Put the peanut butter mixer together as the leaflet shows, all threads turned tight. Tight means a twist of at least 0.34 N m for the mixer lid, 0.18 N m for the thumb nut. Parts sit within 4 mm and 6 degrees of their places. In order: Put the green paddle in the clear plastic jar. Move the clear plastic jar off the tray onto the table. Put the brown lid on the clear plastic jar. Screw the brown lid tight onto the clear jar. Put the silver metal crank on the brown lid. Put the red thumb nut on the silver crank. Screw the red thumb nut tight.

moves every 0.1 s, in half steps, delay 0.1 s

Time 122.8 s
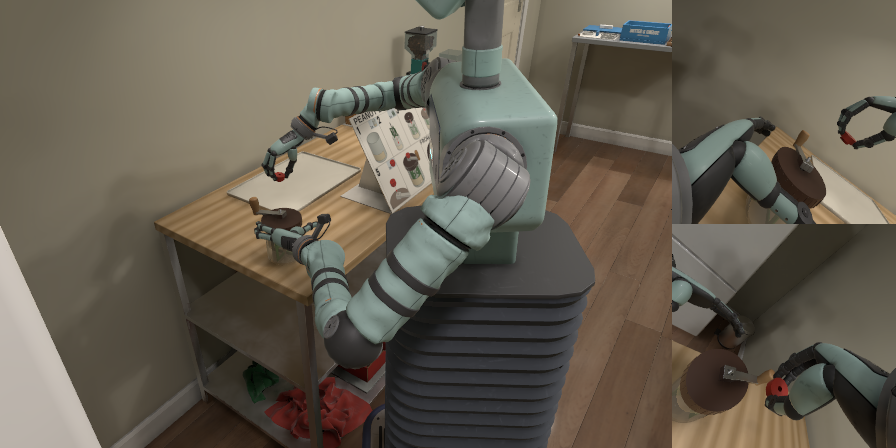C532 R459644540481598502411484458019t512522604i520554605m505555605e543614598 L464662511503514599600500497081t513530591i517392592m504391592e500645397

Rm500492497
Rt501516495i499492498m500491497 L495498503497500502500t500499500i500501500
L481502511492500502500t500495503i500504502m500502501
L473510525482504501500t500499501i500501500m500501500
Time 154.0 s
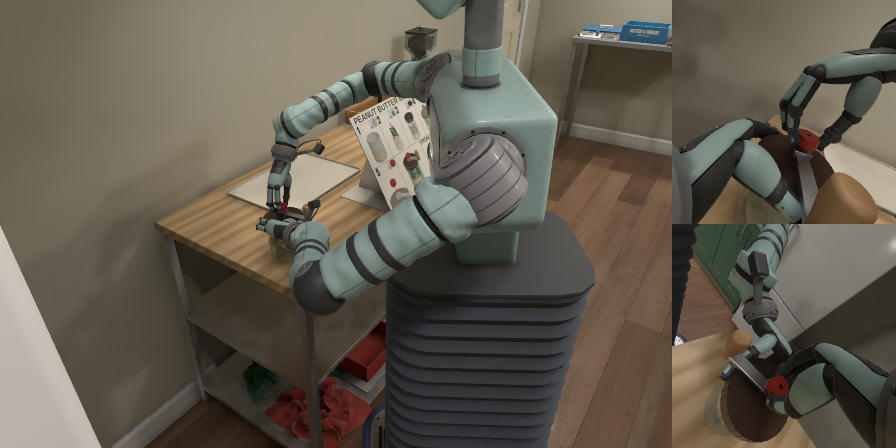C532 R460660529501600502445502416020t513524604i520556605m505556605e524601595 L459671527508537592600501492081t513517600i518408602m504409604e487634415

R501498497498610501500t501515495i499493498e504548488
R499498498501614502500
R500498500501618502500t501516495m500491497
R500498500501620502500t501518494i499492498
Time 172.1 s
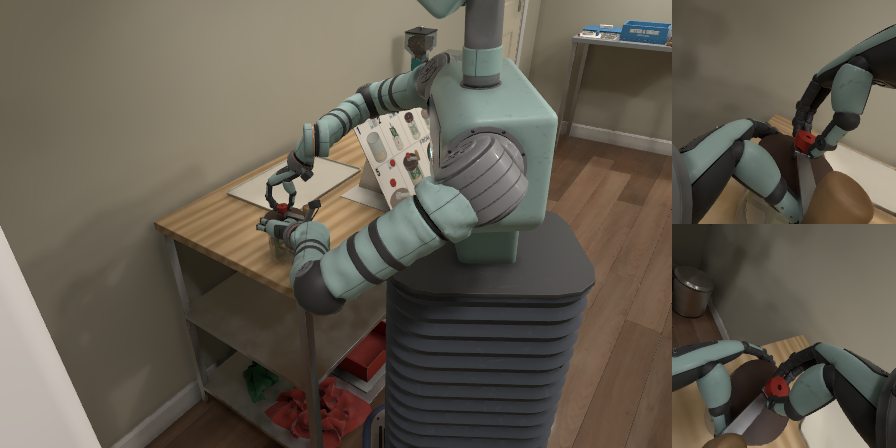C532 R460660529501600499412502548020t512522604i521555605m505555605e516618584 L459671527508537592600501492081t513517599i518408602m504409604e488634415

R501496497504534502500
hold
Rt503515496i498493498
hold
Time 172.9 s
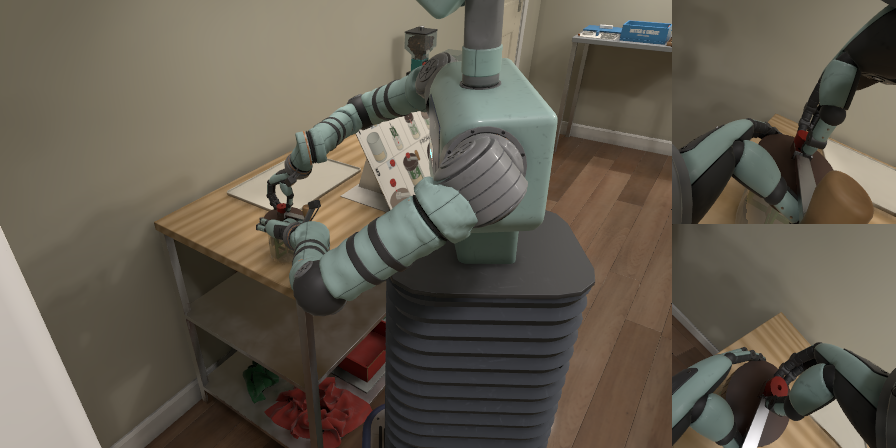C532 R460660529500600500420500560021t512521604i520555605m505555606e513620581 L459671527508537592600501492081t513517599i518408602m504409604e488634415

R502498499500480500500t500499500i500502500m500502500
R502498499500450500500t500499500i500502500m500502500
R502498499500416500500t500498500i500503500m500503500
R502498499499394498500t500496500i500504500m500505500
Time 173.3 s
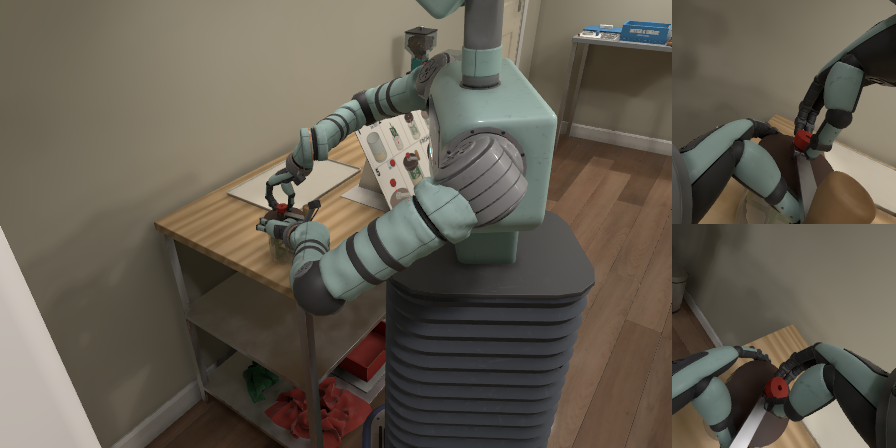C532 R460661529501600501407501536025t512520604i520557605m505557606e516618584 L459671527508537592600501492081t513517599i518408602m504409604e488634415

R502496499499386498500t500497500i500504500 Lt500494502i499512503m499509501
R502496499498384501500t501498500
R502496499497386499500
R499494498497390499500
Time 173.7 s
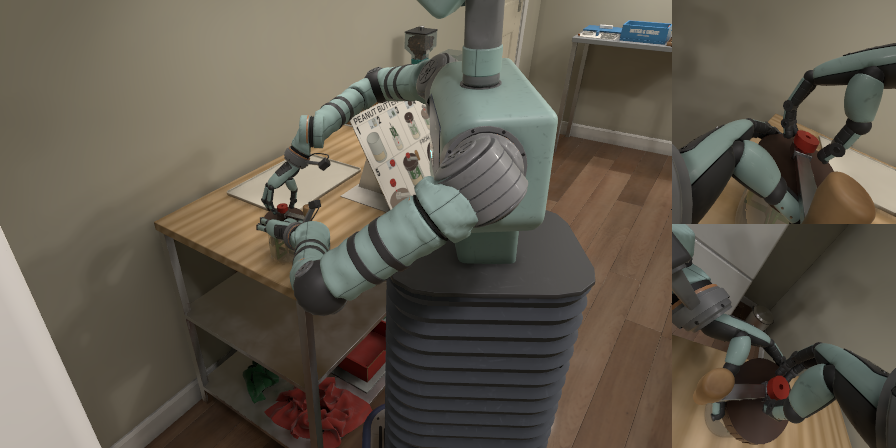C532 R460661529501600502417502444032t512517604i520562605m505562606e526603596 L460671527507537592600501492081t512517599i518408602m504409604e488634415

R497494499498394501500
R497494499498392501500
R500496496496386498500
R501496495496382498500
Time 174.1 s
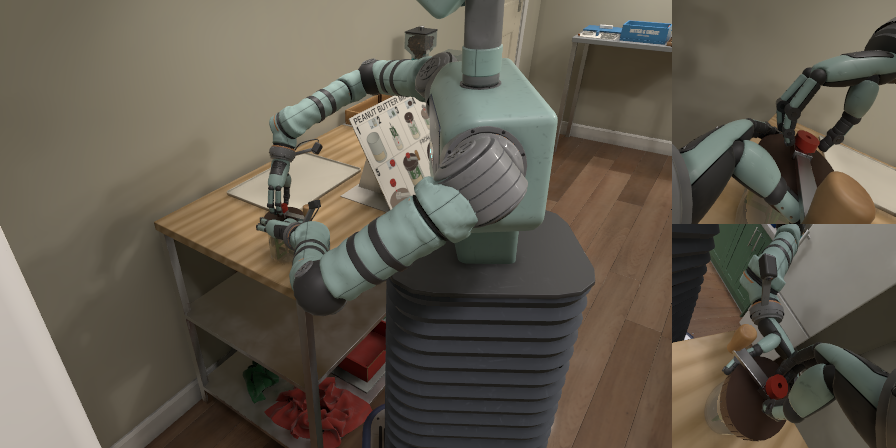C532 R459661529500600502473502404032t513517604i520562605m505562606e522601594 L459671527507537592600501492081t512517599i519408602m504409604e488634415

R501494495499380498500
R502494496502380499500
R502496496502382499500
R503498498502382499500
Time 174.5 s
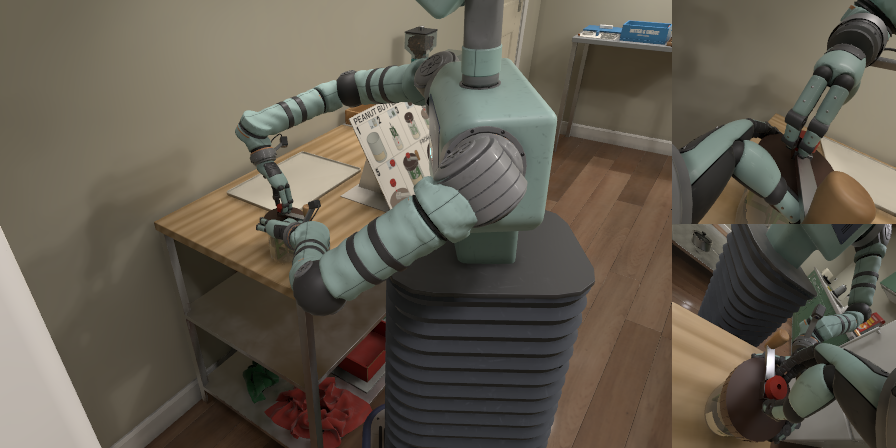C532 R460660529499600500567500426032t513517604i520562605m505562606e503605580 L459671527507537592600501492081t513517599i519408602m504409604e488634415

R503496498502384499500
R502496499502418499500
R501496497503464501500
R502496499
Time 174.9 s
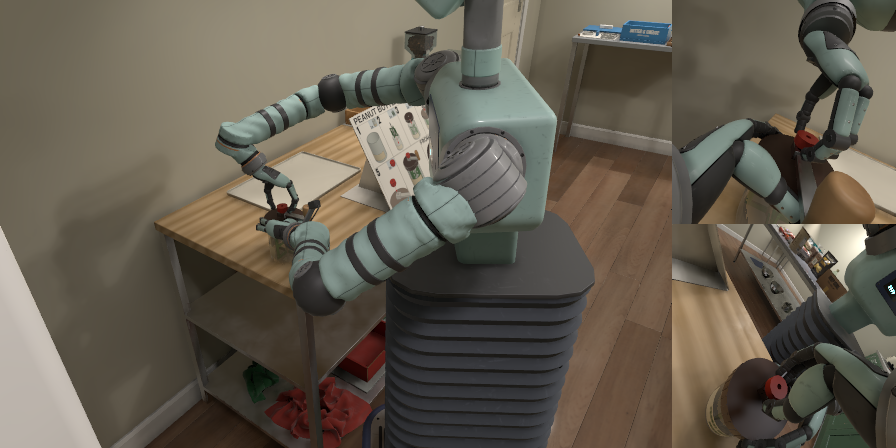C532 R460660528500600500597500476032t513517604i520562605m505562606e495603570 L459671527508537593600501492081t513517599i519408602m504409604e488634415

hold
R503498501502500499500
R502498499
Rt500504500i500496500m500495499
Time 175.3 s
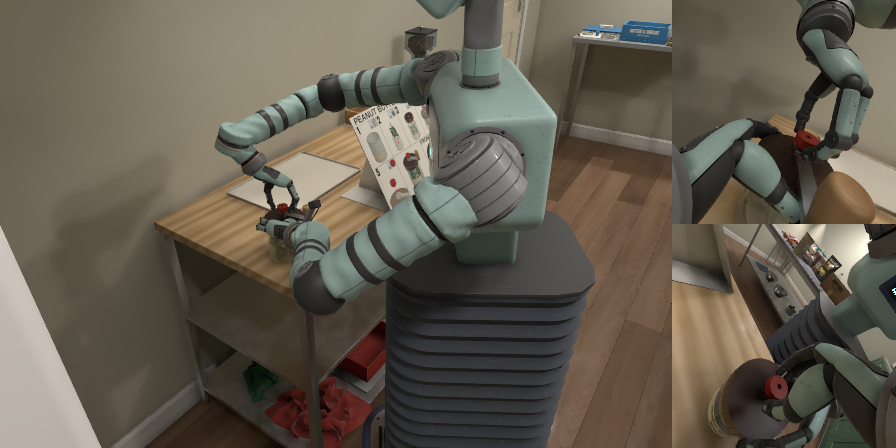C532 R460660529500600500597500476032t513517604i520562605m505562606e495603570 L459671527507537592600501492081t513517599i519408602m504409604e488634415

Rt500505500i500495500m500494499
R503496501500502500500t500505500i500495500m500494500
R503496501500504500500t500505500i500495500m500498500
R502498499500506500500t500504500i500500499m500501500
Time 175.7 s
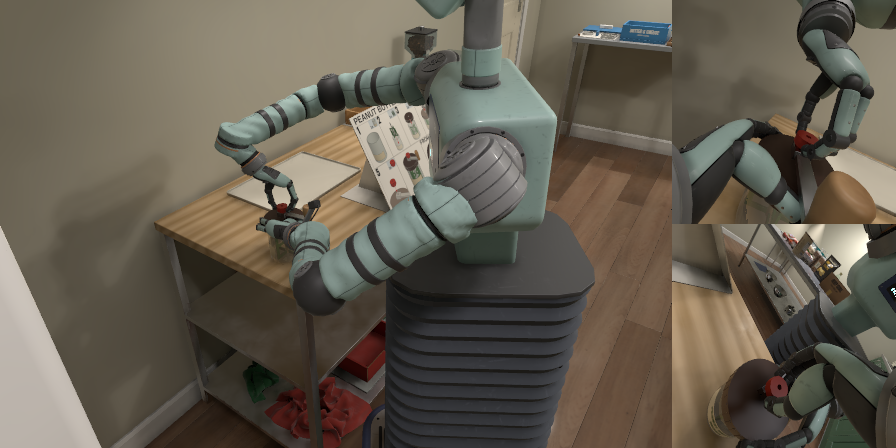C532 R460660529500600500597500475023t513521605i520557606m505557606e495603570 L459671527507537592600501492081t513517599i519408602m504409604e488634415

R502498499500512500500t500506499i500496499m500496499
R502498499500520500500t501515496i499491498m500491497
R502498499500524500500t502517494i499489497m500489496
R502498499501536502500t503518494i498489497m499489496
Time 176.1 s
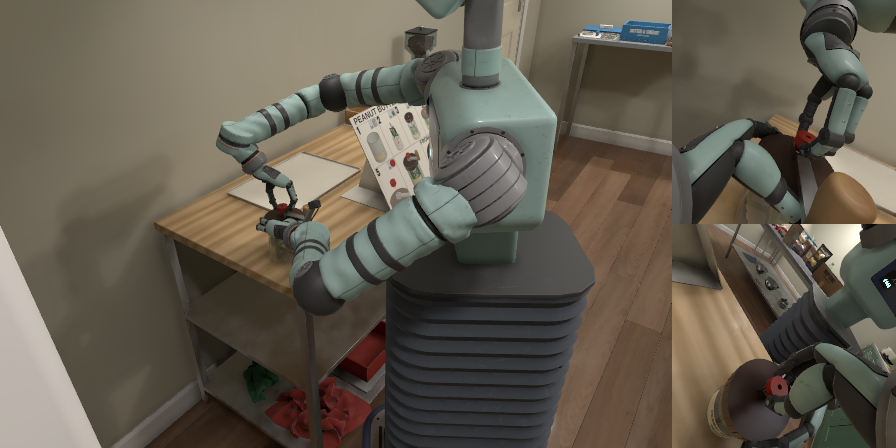C532 R460660529500600500593500462020t512523604i520556605m506556605e496603572 L459671527508537592600501492081t513517599i519408602m504409604e488634415

R502498499501568502500t503519494i498489497m499489496
R502498499500596500500t504522493i498488497m499488496
R503498501500610500500t504524491i498487496m500488495
R502496499498608501500t505526490i498486496m500488495
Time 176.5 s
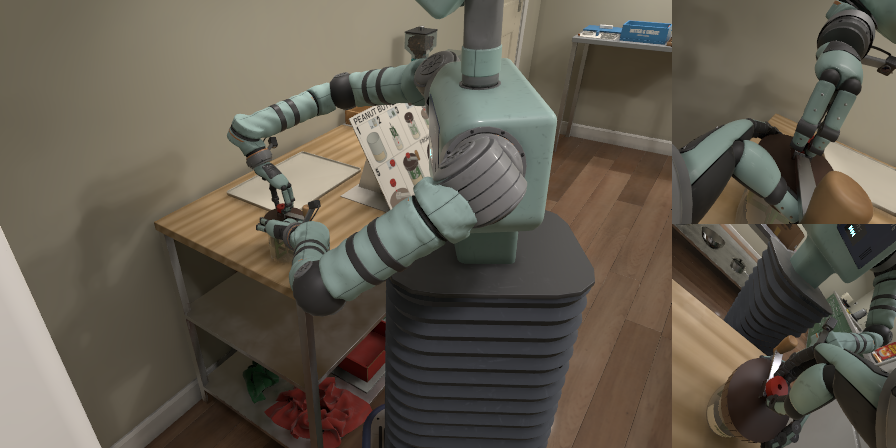C532 R460660529501600501551501414019t511524604i520555605m505554605e507605583 L459671527508537592600501492081t512517599i519408602m504409604e488634415

R502496499498578501500
R501496497498546501500
hold
R501498497500506500500
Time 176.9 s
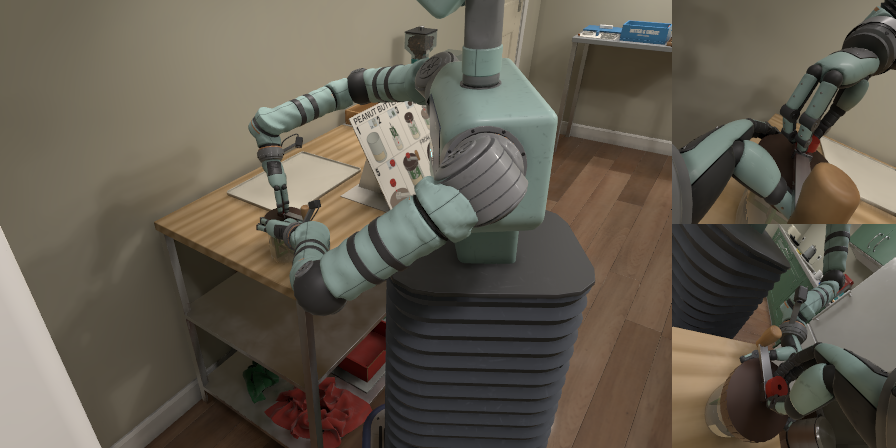C532 R460660529500600500514500401018t510524604i521555605m506554605e514605589 L459671527508537592600501491081t513517599i519408602m504409604e488634415

hold
hold
R502498499501530502500t508526490
R503498498501562502500
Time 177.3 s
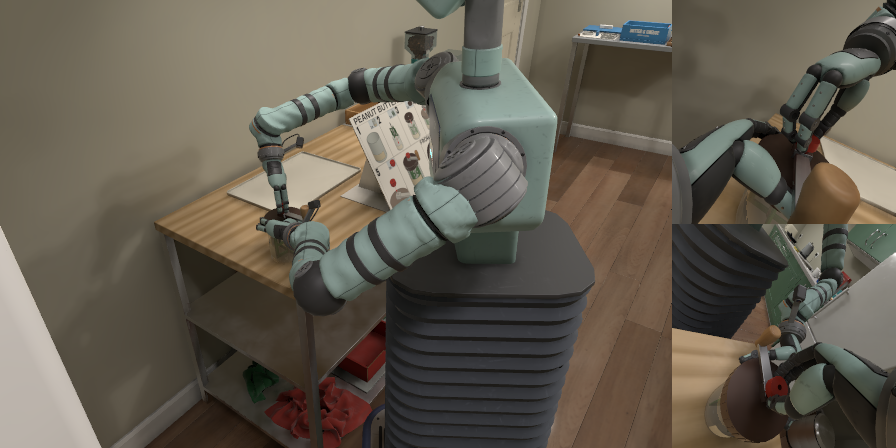C532 R460660529500600501504501400018t510524604i521555605m506554605e516604590 L459671527508537593600500491081t513517599i519408602m504409604e488634415

R505498497500574500500 Li497512503m500509501
R503498498500570500500e530476522
R502498496498542501500
R501498497498514501500t511526489
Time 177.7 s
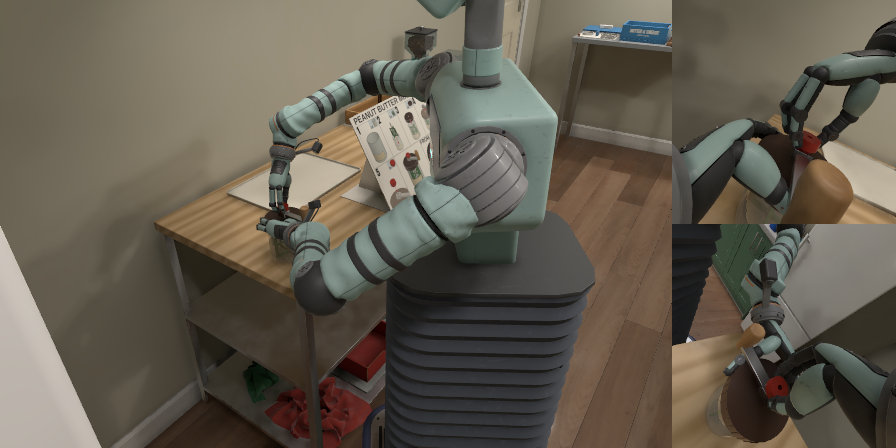C532 R460660529500600500460501408018t508524604i521554605m506554605e523600595 L460671527508537593600501491081t512517599i518408602m504409604e488634415

hold
hold
R502498496503534501500
R504498495503562501500t513527489
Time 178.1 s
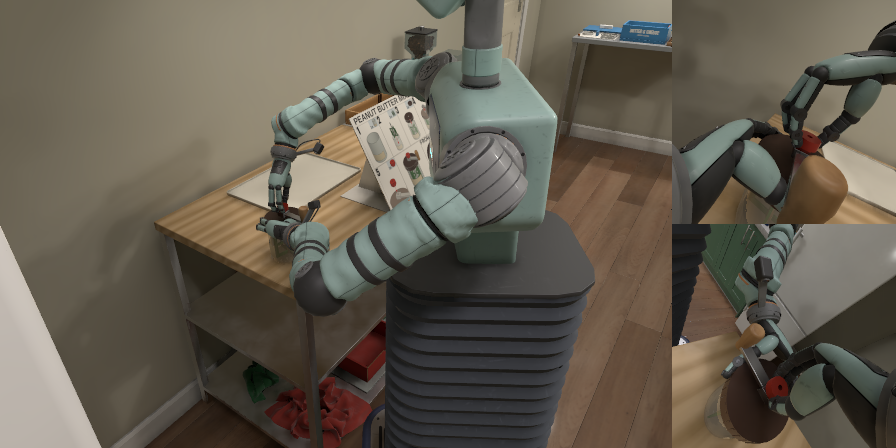C532 R460660529501600501450501413018t509524604i521554605m506554605e524599595 L459671527508537593600501491081t513517599i518408602m504409604e488634415

R506498494498546501500
R504498495
hold
Rt515527489
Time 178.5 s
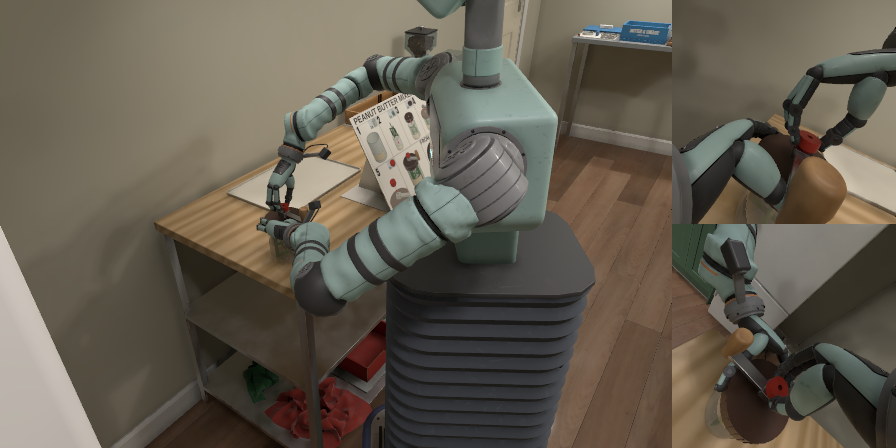C532 R461660529500600500434500425018t508524604i521554605m506554605e525599596 L460671527508537593600501491081t512517599i518408602m504409604e488634415

R502498496500504500500
R504500495502524499500
R505500492502542499500
R503498493500532500500 Lt502494502m499508501
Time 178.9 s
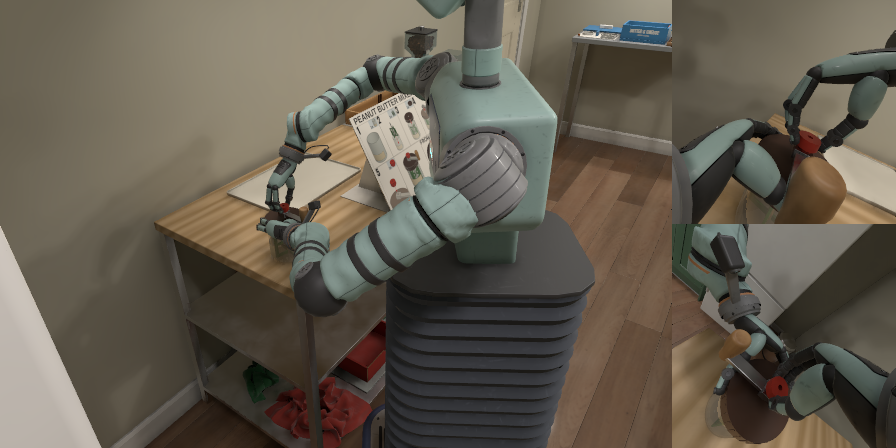C532 R461660529501600501426501433018t508523604i521553605m506554605e525599596 L460671527508537593600501491081t512518599i518409602m504409604e488634414

Rt517528488i497488495m499487494
R502498496500504500500
hold
hold
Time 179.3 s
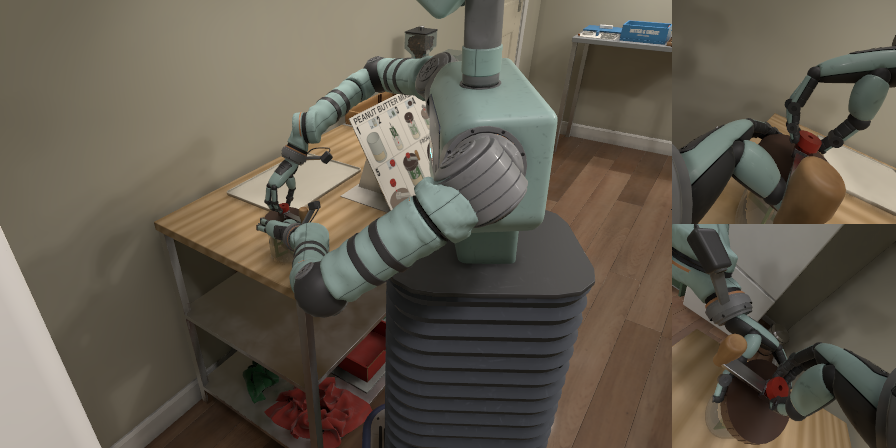C532 R461660528501600500420501440018t507524604i521553605m506555605e526600596 L460671526509537593600501490081t512518599i518409602m504409604e488635414

Rt514521493i498491497m499490496 Lt500494503i498508503m499506501
Rt505507499i499497499m499496499 Lt499498501i499503501m500502500
Rt500499500i500501500m500501500 L500498500t501500500i500500499m500499500
R502498496t501499500i500502500 Lt500500499i500499499m500499499
Rt502499500i500502500m500502500 Lt499501499i499498499m500498499
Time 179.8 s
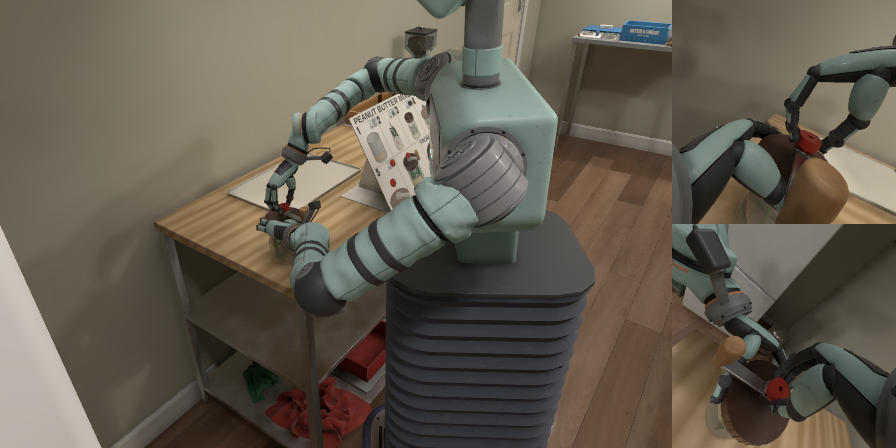C532 R461660528501600500420501440021t505522604i521554605m506556605e526600596 L460671527508537593600501491081t512519599i519407601m505407604e488634414

Rt502498500i500503500m500502500 Lt501502499i499498499m500498499
Rt503495500i500506500m500505500 Lt502505497i499494496m500493495
Rt505489500i500511500m500512499 L502496499t502509493i500490494m499490493
Rt505488501i499513501m500513500 Lt500508492i500492495m499490493
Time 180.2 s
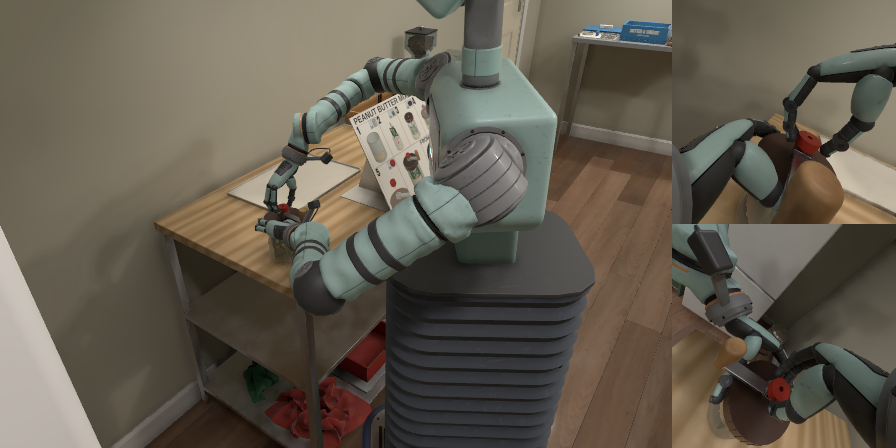C532 R461660528501600500420501440029t507518604i521559605m506560605e526600596 L459671527508537592600500492081t513523597i518403598m504403601e488634415

Rm500509500 Lt499506493i500495497
Rt502496500
Lt500501497i500499499
Rt501500500 Lt501500499
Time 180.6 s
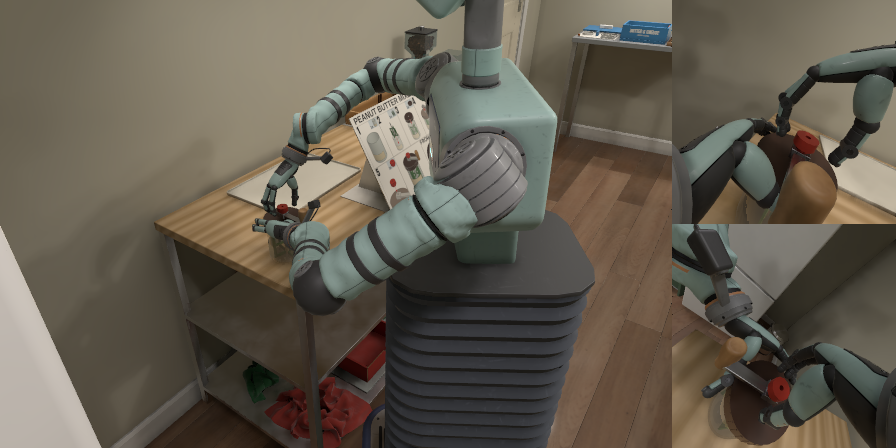C532 R461660528501600500420501440050t512508604i520570606m506571605e526600596 L459671527508537592600500492081t511530589i518396594m504395595e488634415

Lt501500500
R502494496 L502498496i500499500
R502482496 L502506492t502500501
R502466499501498502500 L501512486
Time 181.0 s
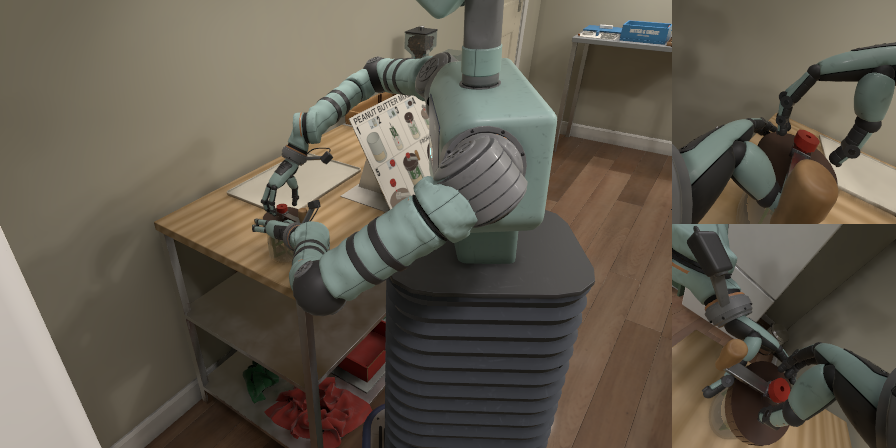C532 R461659528501600500420501440050t512508605i520570606m506571605e526599596 L459672526508537592600500492081t512530589i518395594m504394595e488635414

R499450498500492504500 L499514475t501498503
R498440497500482507500 L499514463t500498503
R493440500504462514500 L498508445
R490448503505446520500 L495500430
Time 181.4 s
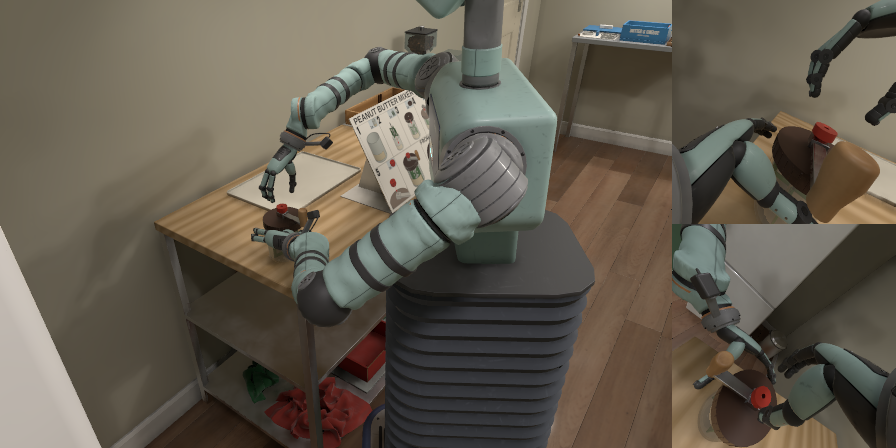C532 R460649528496600501427498432050t512508605i520570606m506571605e526594597 L459675520508537592600500492081t513528592i518395594m504394595e489636411

R496456500507440526500 L496498428t500499501
R502462499509444527500 L497498437
R507472500510456524500 L498498454
R512478500508468521500 L499498468
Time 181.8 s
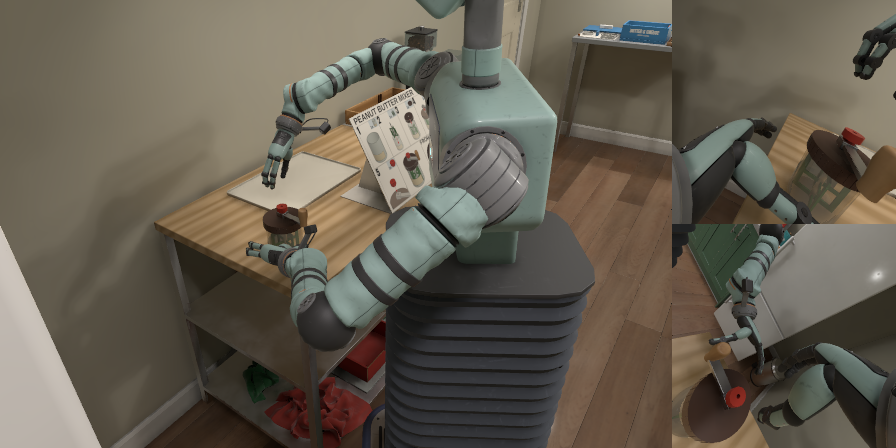C532 R459640529475597501465492407050t512508605i520570606m506571605e529588599 L458675505508538592600500492081t513527594i518395594m504394595e490636395

R512486500505478516500 L499498479
R509490499503486510500 L501498486
R505490497503492505500 L502498492
R502492496502496503500
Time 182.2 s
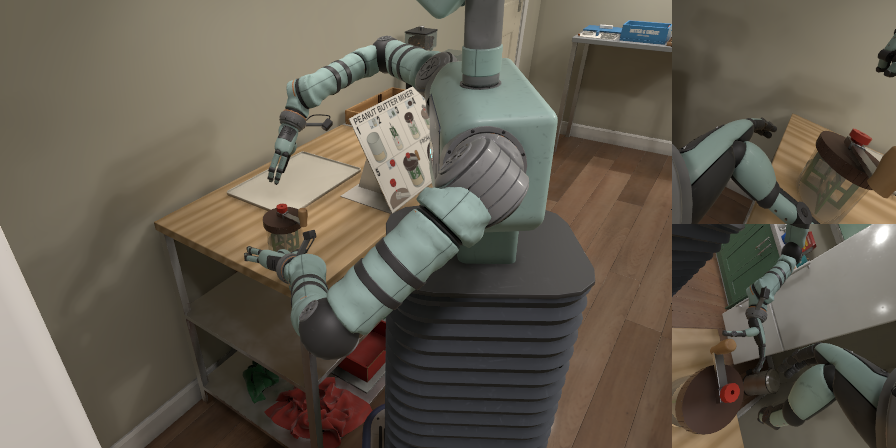C532 R460638529467594501477493403050t512508605i520570606m506571605e531588600 L457675502508537592600500492081t513526594i518395594m504394595e491635392

R502494496
hold
hold
hold
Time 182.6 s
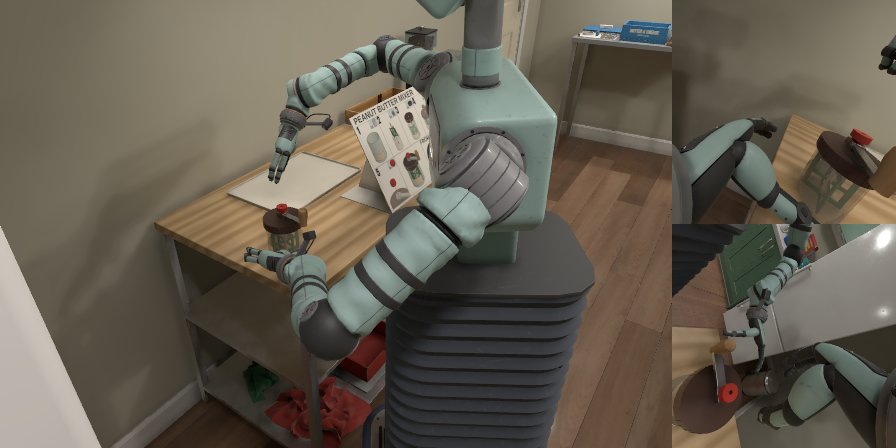C532 R460637529466594501478493403050t512508605i520570606m506571605e531587600 L457676502508537592600500492081t513526594i518395594m504394595e491635392

hold
hold
L501496497
hold
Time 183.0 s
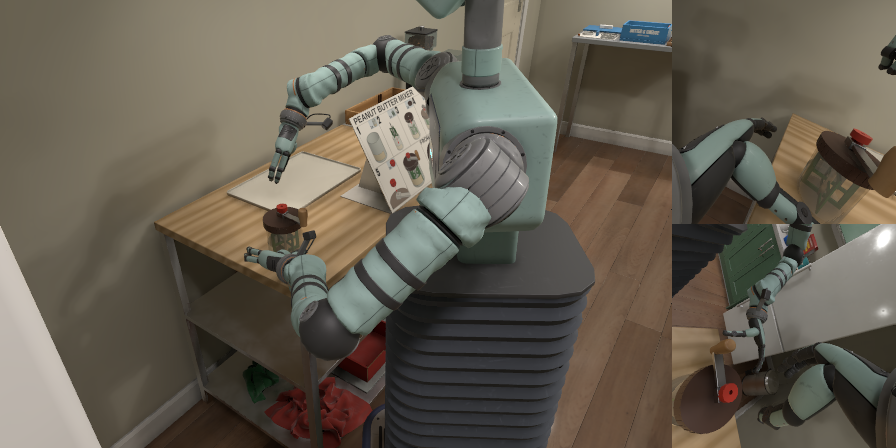C532 R460637529466594501478493403050t512508605i520570606m506571605e531587600 L457675502508537592600500492081t513526594i518395594m504394595e491635392

done
